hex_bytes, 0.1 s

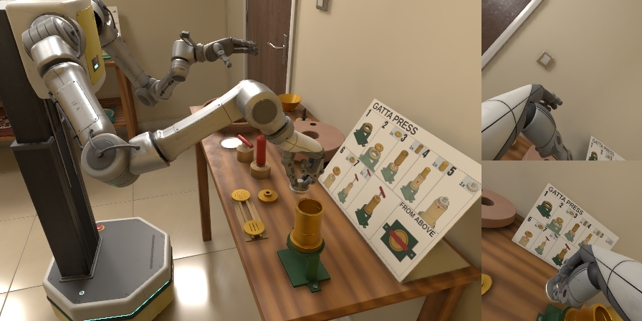R 141 474 686, 0 100 0, 98 -1 18, 7, tips 16 37 134, 26 61 136, 7 60 136, -11 45 61. L 2 317 1218, 68 14 -72, -73 28 -63, 104, tips 9 10 133, 25 -112 135, 6 -113 135, -11 -113 131. Base. Camera 646, 0 52 85, 100 0 0

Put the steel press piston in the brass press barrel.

75E7E87257FC819840FFF8008008008008008008008008008008127FE800800800800800800000800800800800800800800800800800800800800800800
